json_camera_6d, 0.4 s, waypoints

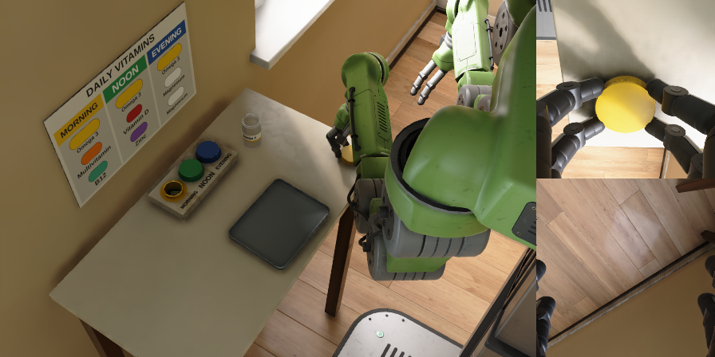R 451 -233 1616, 0 60 80, -93 30 -23, 126, tips 18 -74 147, 18 74 147, -18 74 147, -18 -74 147. L 195 -60 1457, 0 60 80, -84 -43 33, 34, tips 19 24 146, 18 -25 146, -18 -26 146, -18 25 146. Base. Camera 1144, 0 -60 -80
{"right": {"position": [0.451, -0.233, 1.616], "rotation": [0.376, 0.738, -0.561, -0.927, 0.300, -0.227], "gripper": 0.126, "thumb": [0.018, -0.074, 0.147], "index": [0.018, 0.074, 0.147], "middle": [-0.018, 0.074, 0.147], "ring": [-0.018, -0.074, 0.147]}, "left": {"position": [0.195, -0.060, 1.457], "rotation": [-0.546, 0.668, -0.505, -0.838, -0.434, 0.330], "gripper": 0.034, "thumb": [0.019, 0.024, 0.146], "index": [0.018, -0.025, 0.146], "middle": [-0.018, -0.026, 0.146], "ring": [-0.018, 0.025, 0.146]}, "base": [0.000, 0.000, 0.000]}

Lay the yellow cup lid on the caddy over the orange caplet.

{"right": {"position": [0.450, -0.233, 1.617], "rotation": [0.376, 0.738, -0.560, -0.927, 0.300, -0.227], "gripper": 0.126, "thumb": [0.018, -0.074, 0.147], "index": [0.018, 0.074, 0.147], "middle": [-0.018, 0.074, 0.147], "ring": [-0.018, -0.074, 0.147]}, "left": {"position": [0.194, -0.063, 1.452], "rotation": [-0.544, 0.669, -0.506, -0.839, -0.433, 0.330], "gripper": 0.018, "thumb": [0.019, 0.018, 0.144], "index": [0.018, -0.012, 0.143], "middle": [-0.018, -0.014, 0.143], "ring": [-0.018, 0.013, 0.143]}, "base": [0.000, 0.000, -0.001]}
